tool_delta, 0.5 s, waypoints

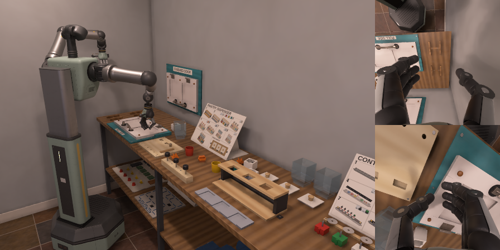R -293 705 2025, -4 100 3, -91 -5 42, 15, tips 0 -15 140, 23 17 144, 0 17 144, -23 17 144. L -732 347 2546, 0 100 -1, -45 1 90, 76, tips 0 48 145, 23 -46 147, 0 -46 146, -23 -46 147. Base. Camera 1619, 0 32 95, 100 0 0

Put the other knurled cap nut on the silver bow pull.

R544382501499503435519t500489504i500508502m500509502r500509502 L500500500500500500501t500500500i500500500m500500500r500500500 B500500500
